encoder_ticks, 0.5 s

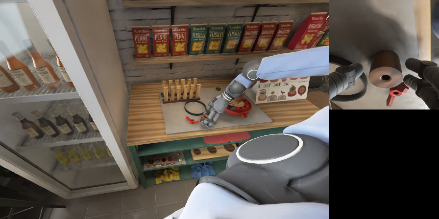R joints 39 112 -63 130 -41 7 -18, 439 -584 45, 28 26 -92, -67 74 0, 68, tips 0 -46 176, 15 44 178, -15 45 178. Torso joints 617. Base. Camera 120 -56 639, 60 -41 -68, -57 -82 0
2488,3328,1335,3528,1580,2130,1838,68,0,-46,176,15,44,178,-15,45,178,617,0,0,2048

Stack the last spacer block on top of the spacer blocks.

2488,3328,1336,3530,1580,2129,1839,45,0,-34,176,15,32,178,-15,32,178,617,0,0,2048
